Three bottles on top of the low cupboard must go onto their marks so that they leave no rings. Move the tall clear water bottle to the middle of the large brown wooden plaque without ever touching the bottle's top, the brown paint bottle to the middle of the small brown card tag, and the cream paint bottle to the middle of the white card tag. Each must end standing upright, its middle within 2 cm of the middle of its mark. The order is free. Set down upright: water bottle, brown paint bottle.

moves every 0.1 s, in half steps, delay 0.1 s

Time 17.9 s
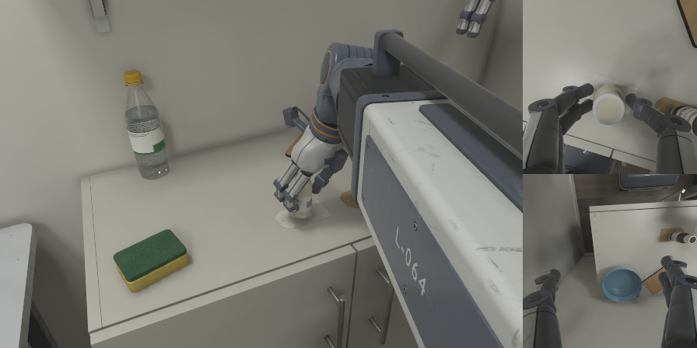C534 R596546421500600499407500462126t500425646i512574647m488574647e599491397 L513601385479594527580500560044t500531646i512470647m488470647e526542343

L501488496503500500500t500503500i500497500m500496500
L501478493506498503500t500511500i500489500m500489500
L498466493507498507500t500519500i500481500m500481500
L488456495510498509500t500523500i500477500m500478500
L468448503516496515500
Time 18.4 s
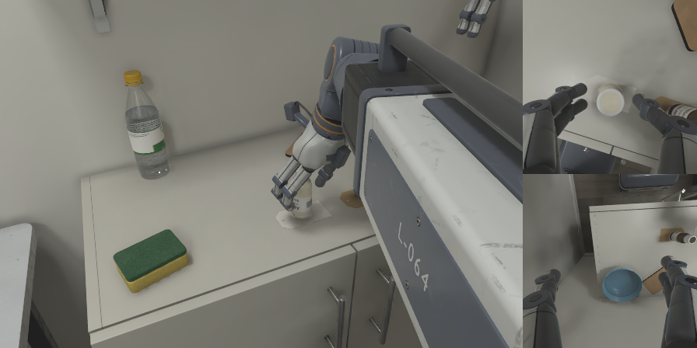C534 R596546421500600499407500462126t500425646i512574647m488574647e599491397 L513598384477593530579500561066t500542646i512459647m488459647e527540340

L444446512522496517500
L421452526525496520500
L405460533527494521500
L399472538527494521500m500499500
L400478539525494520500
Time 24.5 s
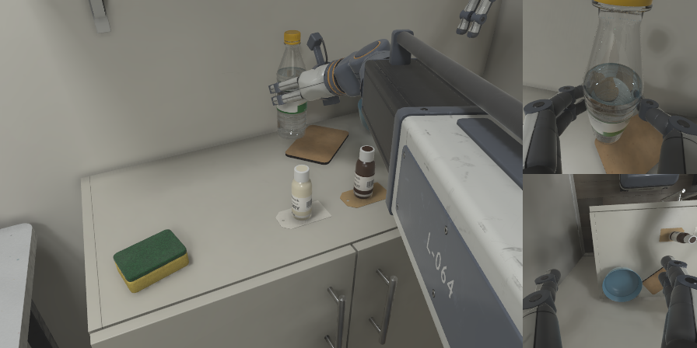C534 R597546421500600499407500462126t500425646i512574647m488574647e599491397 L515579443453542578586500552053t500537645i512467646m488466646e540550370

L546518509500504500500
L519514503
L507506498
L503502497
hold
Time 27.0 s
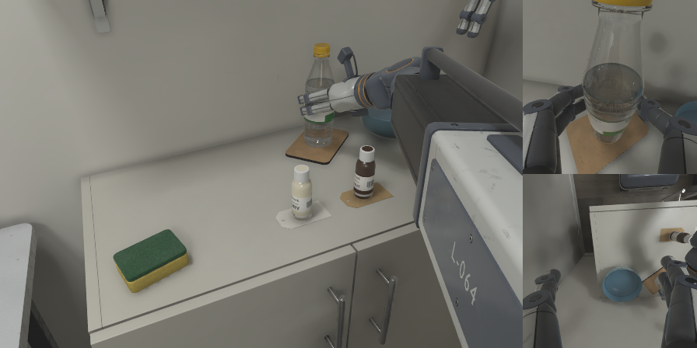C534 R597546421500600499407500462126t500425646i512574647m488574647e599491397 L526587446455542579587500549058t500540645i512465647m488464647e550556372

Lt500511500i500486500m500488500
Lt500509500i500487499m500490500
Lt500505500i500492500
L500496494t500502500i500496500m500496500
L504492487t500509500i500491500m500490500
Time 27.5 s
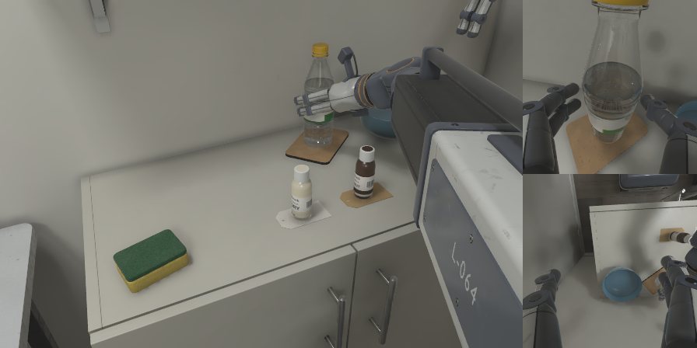C534 R597546421500600499407500462126t500425646i512574647m488574647e599491397 L527587445456542579587500549080t500549645i512452647m488453647e550556372

L510486480
L519474464
L527462449
L534444439
L536430433
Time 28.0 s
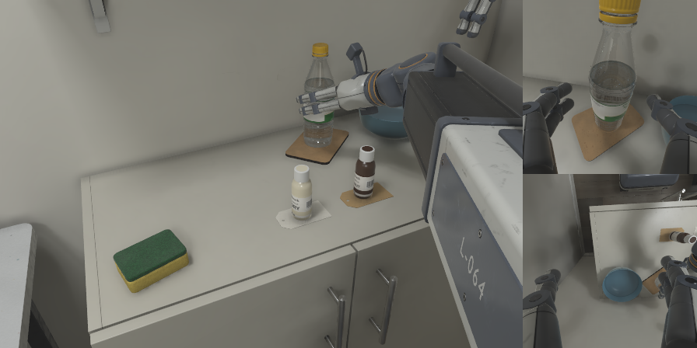C534 R597546421500600499407500462126t500425646i512574647m488574647e599491397 L530582439456542579587500549097t500558646i512443647m488444647e552552366

L536424433
L535424434
L530436446
L520454459
L512476478
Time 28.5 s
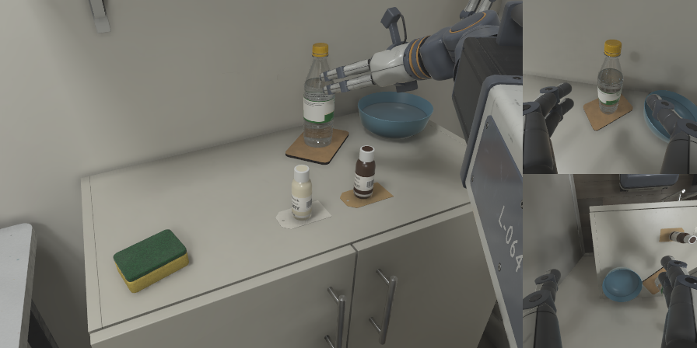C534 R597546421500600499407500462126t500425646i512574647m488574647e599491397 L539565423456542579587499549098t500558646i512443647m488443647e559538350

hold
hold
hold
hold
hold
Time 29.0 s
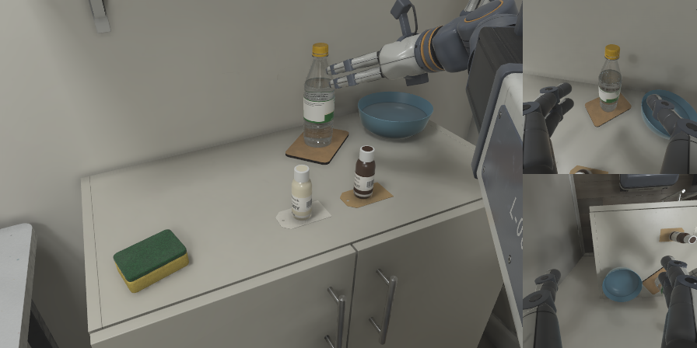C534 R597546421500600499407500462126t500425646i512574647m488574647e599491397 L541562420455542579587500549098t500558646i512443647m488443647e560536347

hold
hold
hold
hold
hold
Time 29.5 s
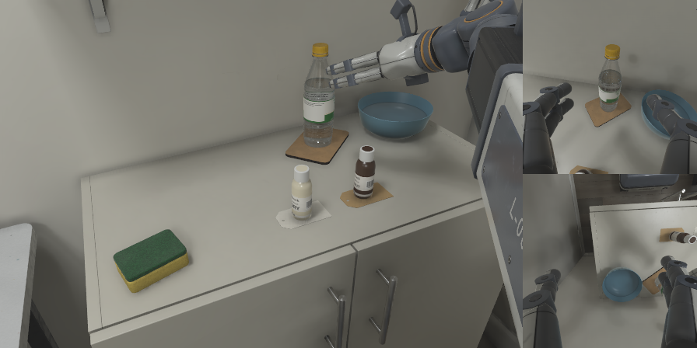C534 R597546421500600499407500462126t500425646i512574647m488574647e599491397 L541562420455542579587500549098t500558646i512443647m488443647e560536347

done
